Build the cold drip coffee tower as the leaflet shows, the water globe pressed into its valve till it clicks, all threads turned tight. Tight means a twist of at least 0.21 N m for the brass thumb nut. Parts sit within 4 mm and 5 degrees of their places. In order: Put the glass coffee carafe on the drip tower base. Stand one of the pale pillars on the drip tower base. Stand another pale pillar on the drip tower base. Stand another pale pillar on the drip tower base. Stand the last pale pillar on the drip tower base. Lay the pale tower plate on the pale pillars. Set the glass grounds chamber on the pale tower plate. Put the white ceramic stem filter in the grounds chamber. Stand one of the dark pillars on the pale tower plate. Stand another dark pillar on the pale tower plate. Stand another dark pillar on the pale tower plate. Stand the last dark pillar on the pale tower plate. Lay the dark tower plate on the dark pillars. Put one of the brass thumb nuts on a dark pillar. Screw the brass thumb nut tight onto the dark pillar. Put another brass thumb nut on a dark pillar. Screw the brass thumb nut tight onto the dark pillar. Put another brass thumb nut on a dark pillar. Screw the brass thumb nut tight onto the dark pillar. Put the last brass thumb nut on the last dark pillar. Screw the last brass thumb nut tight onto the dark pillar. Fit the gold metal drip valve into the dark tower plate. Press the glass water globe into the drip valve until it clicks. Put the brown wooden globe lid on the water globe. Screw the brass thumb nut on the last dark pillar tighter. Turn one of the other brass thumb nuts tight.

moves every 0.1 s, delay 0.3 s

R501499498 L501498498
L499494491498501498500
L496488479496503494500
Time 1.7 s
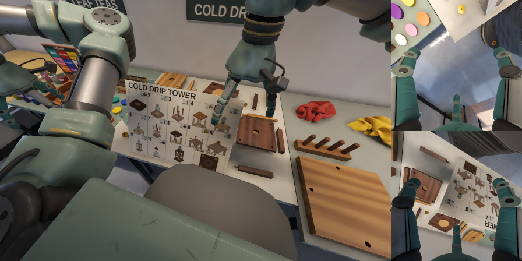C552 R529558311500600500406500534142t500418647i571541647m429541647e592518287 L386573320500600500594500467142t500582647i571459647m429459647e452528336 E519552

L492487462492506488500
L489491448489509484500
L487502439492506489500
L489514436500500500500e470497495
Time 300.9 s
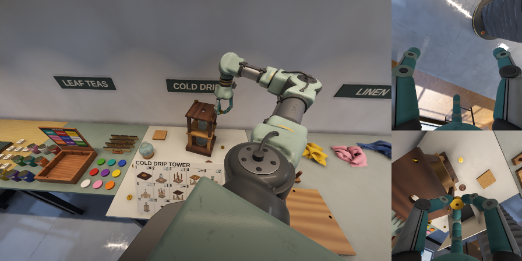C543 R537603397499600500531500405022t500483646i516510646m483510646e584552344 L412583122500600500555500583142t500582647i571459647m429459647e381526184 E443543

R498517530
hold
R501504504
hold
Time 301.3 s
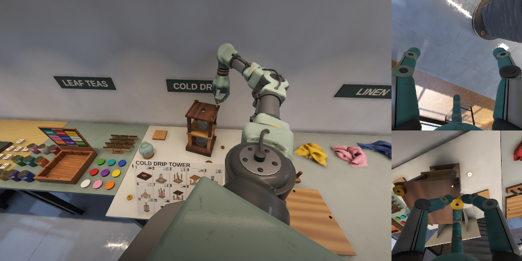C543 R536602417498600499560500420022t500483646i516510646m483510646e566555355 L412583122500600500555500583142t500582647i571459647m429459647e381526183 E443543

hold
hold
R499502500
R499505500
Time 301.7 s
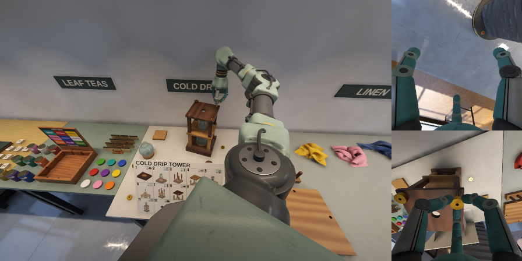C543 R536605421499600500563500422022t500483646i516510646m483510646e562556356 L413583121500600500555500583142t500582647i571459647m429459647e382526183 E443543

R499507499501500499500
R500507499
R500505498
R500503498
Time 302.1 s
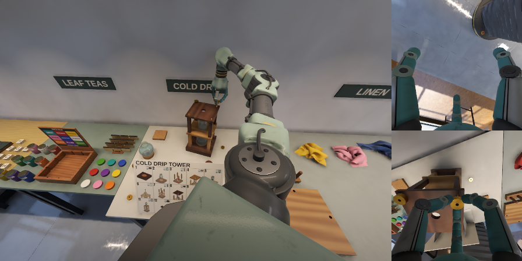C543 R535606422499600500563501422022t500483646i516510646m483510646e562556357 L413583122500600500555500583142t500582647i571459647m429459647e382526183 E443543

hold
hold
Ri491496496m512493494
hold
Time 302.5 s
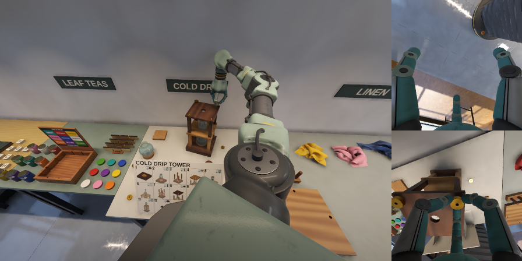C543 R535609422500600501563501422022t500483646i516510646m483510646e562557357 L413583122500600500555500583142t500582647i571459647m429459647e381526183 E443543

hold
hold
hold
R500497498
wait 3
R501498497499500500500
R501499497
R501501497
R500502497
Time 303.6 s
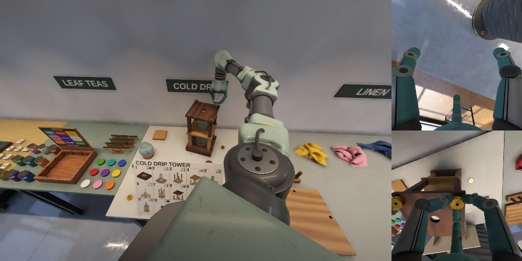C543 R535609422500600501563501422022t500483646i516510646m483510646e562557356 L413583122500600500555500583142t500582647i571459647m429459647e382526183 E443543

R500503498
R501503498
R501502498t499507497
hold
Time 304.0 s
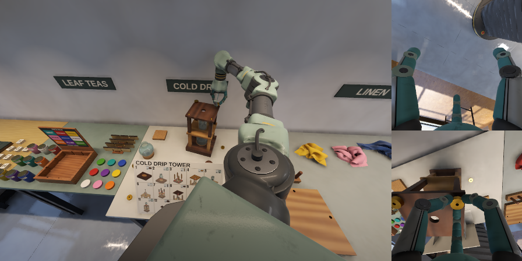C543 R535610422500600500563500422022t500483646i516510646m483510646e562557357 L413583122500600500555500583142t500582647i571459647m429459647e382526183 E443543

hold
hold
R501499499500523500500
R501499499500547500500
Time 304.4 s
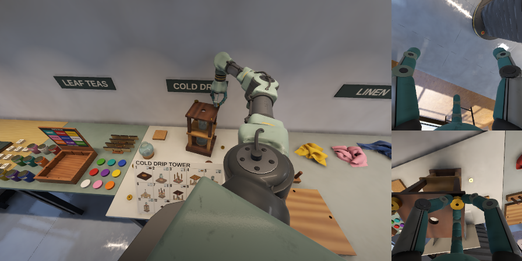C543 R535611422500600500563500422022t500483646i516510646m483510646e562557357 L413583122500600500555500583142t500582647i571459647m429459647e382526183 E443543

R502499499500566500500
R502499498500573500500
R502499498500575500500
R501499497500576500500
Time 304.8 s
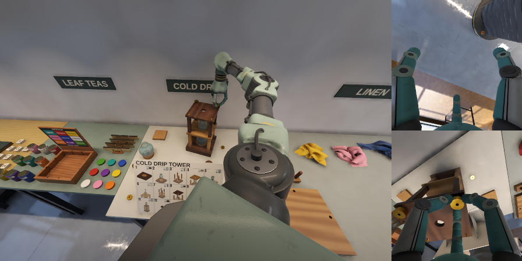C543 R535611422500600500538500407022t500483646i517509646m483511646e562557357 L413583122500600500555500583142t500582647i571459647m429459647e382526183 E443543

R501499497500576500500
R501499497500577500500
R501498497500577500500
R501498497500577500500
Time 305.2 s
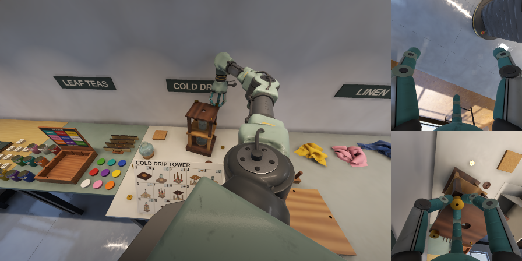C543 R536611421500600500457500410022t500483646i517509646m483511646e563557356 L413583122500600500555500583142t500582647i571459647m429459647e382526183 E443543

R500498497500576500500
R500498497500576500500
R500498497500576500500
R500498497500576500500
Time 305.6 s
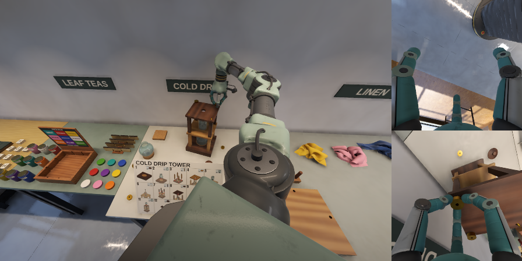C543 R536611421500600500404500473022t500483646i517509646m483511646e564557356 L413583122500600500555500583142t500582647i571459647m429459647e382526183 E443543

R499498498500576500500
R499498498500577500500
R499498498500577500500t499507498i490498496m511491494
R499498498500577500500
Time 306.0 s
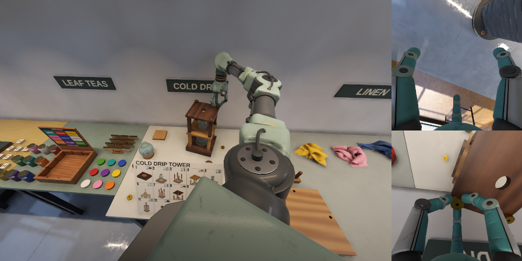C543 R536611421500600500416500555022t500483646i517510646m483511646e564557356 L413583122500600500555500583142t500582647i571459647m429459647e382526183 E443543

R499498498500576500500e497496501 Le500502502
R499498499500576500500
R499498499501576500500
R500499500501576500500
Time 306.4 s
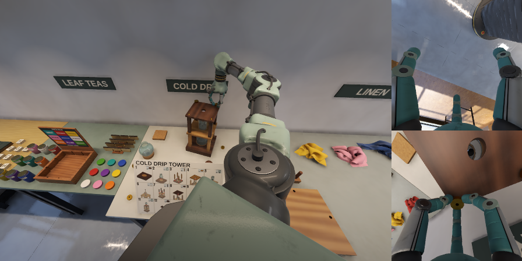C543 R535611420500600500486500599022t500483647i516510646m483510646e564557356 L413583122500600500555500583142t500582647i571459647m429459647e382526183 E443543

R500499500501577500500
R500499500500577500500
R501498500500577500500
R501498499500572500500
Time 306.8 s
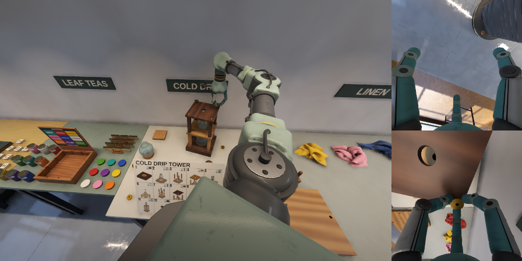C543 R535611421501600500565500576022t500483647i516510646m483510646e563555356 L413583122500600500555500583142t500582647i571459647m429459647e382526183 E443543

R501498499501553500500
hold
hold
hold
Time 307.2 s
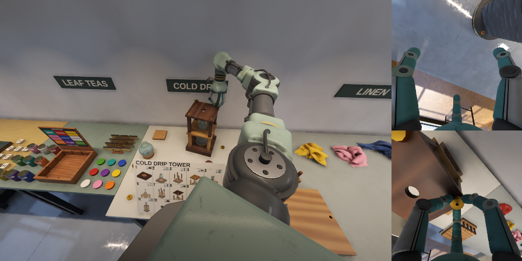C543 R535611421500600499600500503022t500483647i516510646m483510646e562555356 L413583122500600500555500583142t500582647i571459647m429459647e382526183 E443543

Rt499507496i491496496m511493494
hold
Rt500504498i496498498m506496497
R500498498500499500500t500500501i500501500m500499500
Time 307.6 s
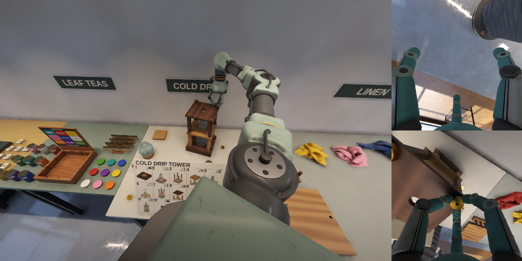C543 R535611421500600500599500486022t500483646i516510646m483510646e563555356 L413583122500600500555500583142t500582647i571459647m429459647e382526183 E443543

R501498498500498500500t500499501i501501500m499501500
Rt500497500i502502500m498501500
R502498497500485500500t500496500i503502500m497502500
R502498497500462500500t500493499i504503500m496502500
R501498497500441500500i503501500
R501498498500428500500m499500500
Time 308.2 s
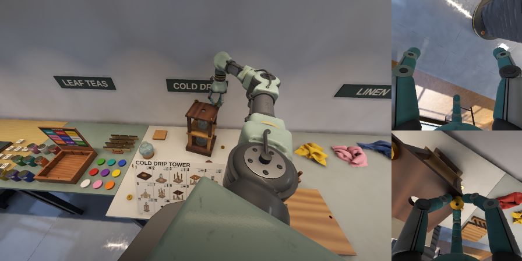C543 R535611421500600500599500488026t500481647i518511646m481511646e563555356 L413583122500600500555500583142t500582647i571459647m429459647e382526183 E443543

R500498499500423500500t500499500
R500498499500421500500
R500498499500421500500
R500498498500421500500
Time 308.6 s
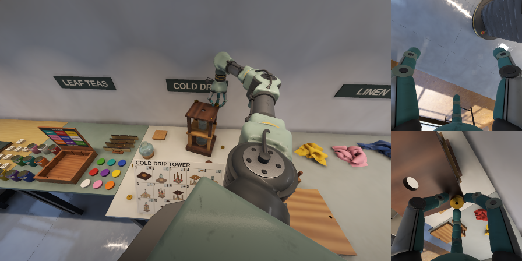C543 R535611421500600500592500539035t500474646i521513646m478513646e563556356 L413583122500600500555500583142t500582647i571459647m429459647e381526183 E443543

R501499498500421500500
R501498498500421500500
R501498498500421500500e498498501 Le500501502
R500498498500421500500
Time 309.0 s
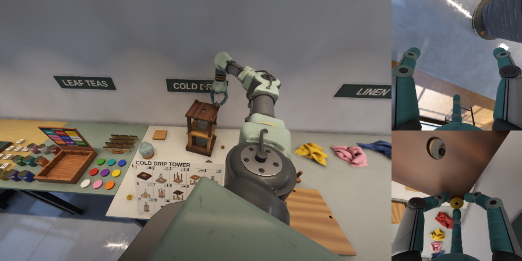C543 R535611421500600500529500596035t500474646i521513646m478512646e563556356 L413583122500600500555500583142t500582647i571459647m429459647e382526183 E443543

R500498498500421500500
R500498498500421500500
R500498499500421500500
R500498499500421500500
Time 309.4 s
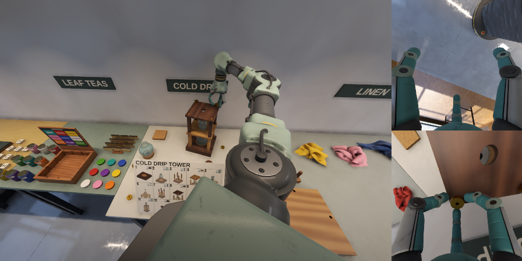C543 R536610421500600500444500583035t500474646i521513646m478512646e563556356 L413583122500600500555500583142t500582647i571459647m429459647e382526183 E443543

R500499498500420500500
R501499498500420500500
R501498498500421500500
R500498498500421500500
